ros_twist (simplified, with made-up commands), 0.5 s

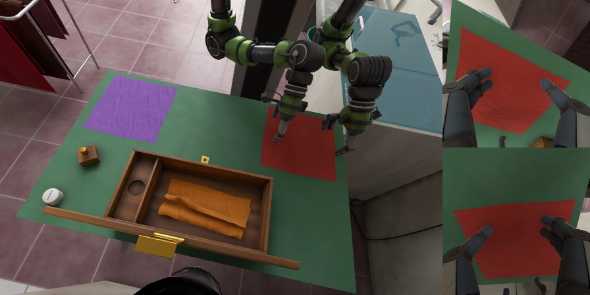R 385 79 50, 0 0 -100, -100 1 0, 80, tips 0 -49 146, 12 48 147, -12 47 147. L 388 265 51, -1 0 -100, 94 35 -1, 80, tips 0 49 145, 12 -48 147, -12 -48 147. Base. Camera 833 -68 651, -48 -3 -88, -20 98 8

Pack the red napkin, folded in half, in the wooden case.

right_twist: {linear: {x: 0.001, y: -0.001, z: -0.052}, angular: {x: 0.00, y: 0.00, z: 0.00}}
right_gripper: {position: 0.080}
right_thumb: {thumb_x: 0.000, thumb_y: 0.000, thumb_z: 0.000}
right_index: {index_x: 0.000, index_y: 0.000, index_z: 0.000}
right_middle: {middle_x: 0.000, middle_y: 0.000, middle_z: 0.000}
left_twist: {linear: {x: 0.002, y: -0.005, z: -0.049}, angular: {x: 0.00, y: 0.00, z: 0.01}}
left_gripper: {position: 0.080}
left_thumb: {thumb_x: 0.000, thumb_y: 0.000, thumb_z: 0.000}
left_index: {index_x: 0.000, index_y: 0.000, index_z: 0.000}
left_middle: {middle_x: 0.000, middle_y: 0.000, middle_z: 0.000}
cmd_vel: {linear: {x: 0.000, y: 0.000}, angular: {z: 0.000}}
